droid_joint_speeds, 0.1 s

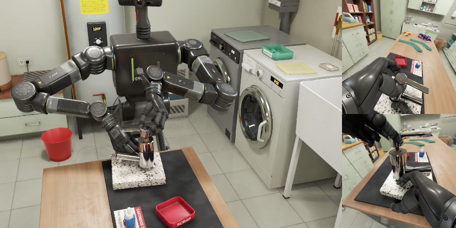R joints 59 66 -82 136 -160 43 -69, 392 -107 56, 8 67 -74, 100 -9 3, 58, tips 15 10 124, 24 83 126, 9 83 125, -10 40 67, -21 39 60. L joints 75 9 -72 114 22 -103 132, 474 -95 195, 40 -59 -71, -83 -56 0, 32, tips 15 -23 124, 26 -69 125, 7 -70 125, -10 -40 59, -21 -40 53. Torso joints 275. Base. Camera 1572 -306 850, -85 24 -47, 27 96 0

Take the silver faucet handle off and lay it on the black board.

[0.00, 0.00, 0.00, 0.00, 0.00, 0.00, 0.00, 0.39, 0.000, 0.000, 0.000, 0.000, 0.000, 0.000, 0.000, 0.000, 0.000, 0.000, 0.000, 0.000, 0.000, 0.000, 0.000, 0.06, -0.02, 0.09, -0.01, 0.07, -0.05, -0.05, 0.83, 0.000, 0.000, 0.000, 0.000, 0.000, 0.000, 0.000, 0.000, 0.000, 0.000, 0.000, 0.000, 0.000, 0.000, 0.000, 0.000, 0.000, 0.000, 0.00]
